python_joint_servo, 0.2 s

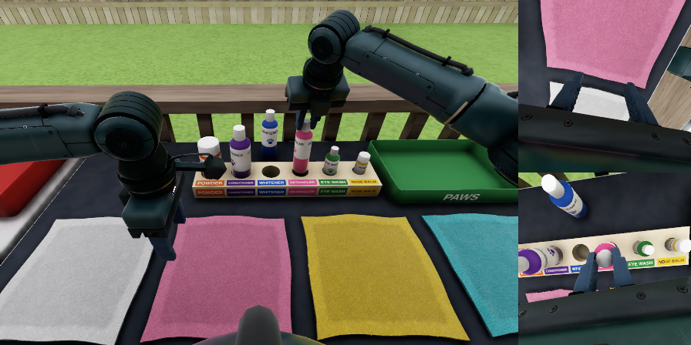R joints 86 23 -73 76 68 -89 43, 613 -108 187, 36 4 -93, 12 -99 1, 21. L joints 93 45 -91 125 92 -90 -10, 355 142 129, 0 0 -100, -100 0 0, 60. Torso joints 351. Base. Head 0 42. Camera 113 0 485, 74 0 -67, 0 -100 0
right.servo_j([1.506, 0.402, -1.282, 1.329, 1.186, -1.549, 0.749])
right.gripper.move(0.021)
left.servo_j([1.625, 0.785, -1.588, 2.183, 1.613, -1.566, -0.172])
left.gripper.move(0.060)
torso.move(0.351)
base.move(0.000, 0.000, 0.000)
head.move(-0.001, 0.731)

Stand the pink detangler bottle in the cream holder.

right.servo_j([1.497, 0.411, -1.284, 1.347, 1.180, -1.543, 0.754])
right.gripper.move(0.016)
head.move(-0.004, 0.733)
